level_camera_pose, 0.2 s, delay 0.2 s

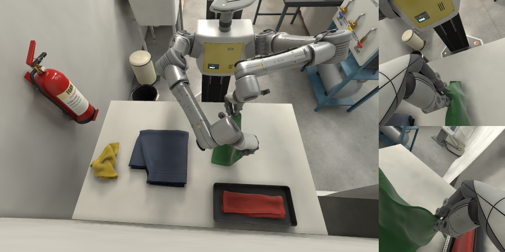R 197 728 289, -3 100 0, 100 3 3, 0, tips 17 40 135, 26 55 136, 6 54 135, -11 51 132. L 190 728 474, 9 96 -27, 31 -28 -91, 0, tips 16 -38 135, 25 -54 136, 7 -54 137, -12 -51 131. Base. Camera 919, -4 87 49, 100 4 0
R549682322497600500600503503000t500500500i500500500m500500500r500500500 L547682369509596473531472409000t500500500i500500500m500500500r500500500 B500500500

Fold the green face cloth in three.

R561691323494600500600506503000t504532485i494481491m500493496 L559691369509597477535475410000t503468486i496517492m499512494
